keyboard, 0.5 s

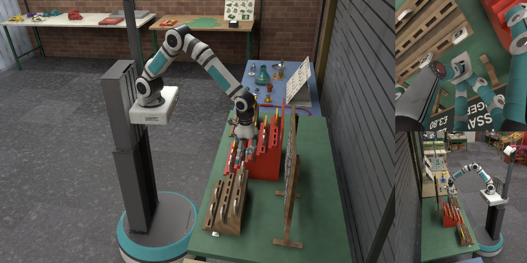R 189 887 1218, 7 100 -3, 97 -7 -23, 5, tips 0 -10 147, 89 -29 145, 6 9 146, -6 9 147, -100 -33 140. Base. Camera 1144, -2 54 84, 100 5 0

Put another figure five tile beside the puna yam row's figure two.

> d74 r10 w87 j1 x5
